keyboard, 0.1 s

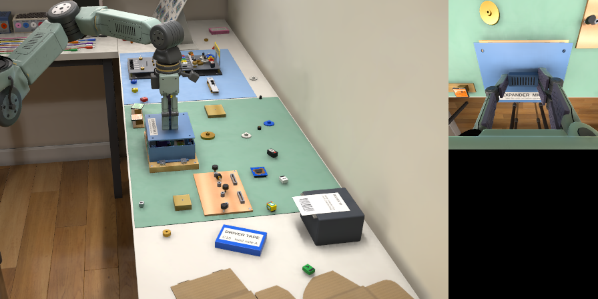R -144 689 1440, -1 100 1, 18 1 -98, 54. Base. Camera 1578, 1 48 88, 100 -2 0

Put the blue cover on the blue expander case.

> s1 x10
